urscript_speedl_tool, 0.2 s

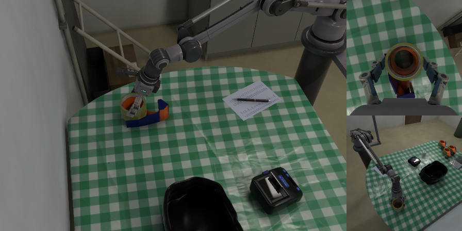R -143 973 859, -42 91 4, 7 -1 100, 89. Camera 1040, 0 77 64, 100 0 0

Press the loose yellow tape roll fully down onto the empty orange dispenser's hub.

speedl(in_tool([-0.023, -0.002, 0.040, 0.00, 0.00, 0.00]), a=5)
rq_move(64)
